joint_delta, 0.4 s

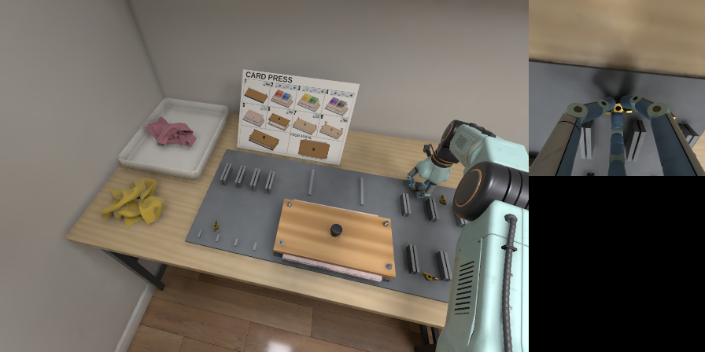R joints 15 68 43 2 63 98, 650 -181 27, -1 0 -100, -40 -91 0, 12, tips 0 -11 147, 13 7 147, -14 8 147. Torso joints 293. Base. Camera 44 227 738, 60 14 -79, 23 -97 0

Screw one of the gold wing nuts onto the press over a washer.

R496437584499477314488t500506496i491496496m509494495
